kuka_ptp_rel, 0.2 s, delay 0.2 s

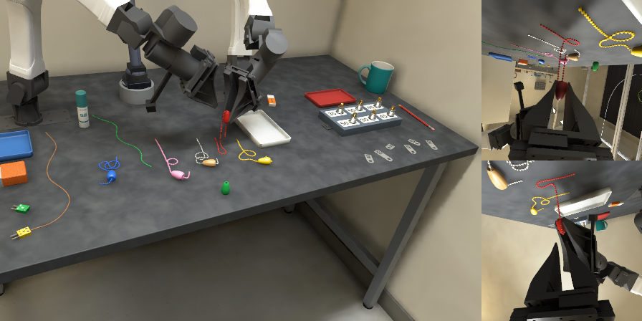R joints 49 8 111 6 64 -16, 320 91 132, 16 84 -52, -98 20 2, 14. L joints 12 -21 147 6 46 -34, 323 139 85, 37 -79 -48, 91 41 3, 19. Camera 1101 -306 582, -69 44 -57, 46 88 12

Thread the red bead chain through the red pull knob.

R: PTP_REL {A1 -4.39, A2 -9.03, A3 8.78, A4 3.26, A5 8.62, A6 5.43}
R: GRIP(19.3)
L: PTP_REL {A1 8.54, A2 7.55, A3 -12.44, A4 17.60, A5 14.94, A6 -4.22}
L: GRIP(17.8)
